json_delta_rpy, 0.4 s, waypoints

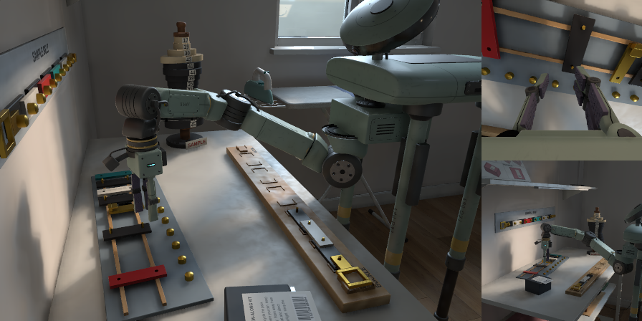R 788 128 82, -1 0 -100, 30 -95 0, 46. Base. Camera 809 947 514, -26 -89 -37, -96 27 2

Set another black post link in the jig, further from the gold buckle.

{"arm": {"position": {"x": 50.3, "y": -14.8, "z": -19.4}, "rotation": {"roll": -0.1, "pitch": -0.6, "yaw": -11.4}}, "base": {"forward": -0.1, "left": 0.0, "turn_left": 0.0}}
